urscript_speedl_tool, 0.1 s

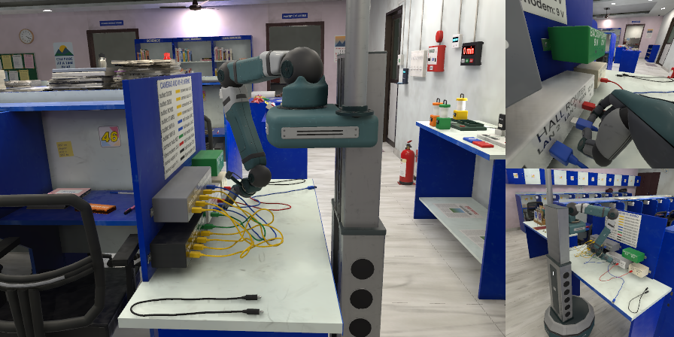R -123 510 1455, -63 78 4, 4 -2 100, 4, tips 18 33 107, 19 58 109, 6 45 63. Base. Camera 546, -1 24 97, 100 3 0

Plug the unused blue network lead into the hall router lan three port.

speedl(in_tool([0.009, -0.009, 0.000, 0.01, 0.00, -0.02]), a=5)
rq_move(255)
set_thumb([0.000, 0.000, 0.000])
set_index([0.000, 0.000, 0.000])
set_middle([0.000, 0.000, 0.000])
set_base([0.000, 0.000, 0.00])
